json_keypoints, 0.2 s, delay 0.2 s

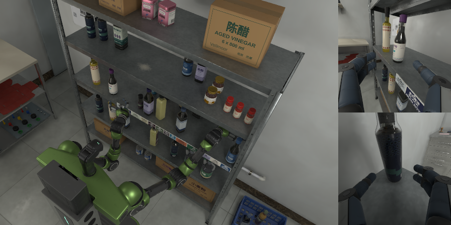R 884 -505 1041, 68 -69 -26, -71 -70 0, 82, tips 0 -50 146, 12 49 146, -12 48 146. L 591 308 1056, 52 85 0, 85 -52 0, 81, tips 0 50 146, 12 -49 146, -12 -48 147. Base. Camera -366 -645 2442, 59 32 -74, 55 -83 8
{"right": {"points": [802.5, -422.9, 1072.2, 920.0, -469.5, 1040.6, 847.9, -541.0, 1040.8], "thumb": [0.0, -50.1, 145.5], "index": [11.5, 48.7, 146.1], "middle": [-11.5, 48.4, 146.4]}, "left": {"points": [528.2, 205.9, 1056.2, 633.7, 282.0, 1056.1, 547.5, 334.6, 1055.9], "thumb": [0.0, 49.6, 145.5], "index": [11.5, -48.5, 146.4], "middle": [-11.5, -48.4, 146.5]}, "base": [0.0, 0.0, 0.000]}

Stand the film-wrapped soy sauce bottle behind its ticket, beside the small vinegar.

{"right": {"points": [838.1, -451.3, 1072.6, 956.0, -497.4, 1041.2, 883.6, -569.4, 1041.3], "thumb": [0.0, -50.5, 145.5], "index": [11.5, 49.0, 146.1], "middle": [-11.5, 48.7, 146.3]}, "left": {"points": [528.1, 205.9, 1056.2, 633.5, 282.2, 1056.1, 547.6, 334.5, 1055.9], "thumb": [0.0, 50.3, 145.3], "index": [11.5, -49.0, 146.4], "middle": [-11.5, -49.0, 146.5]}, "base": [0.0, 0.1, 0.000]}
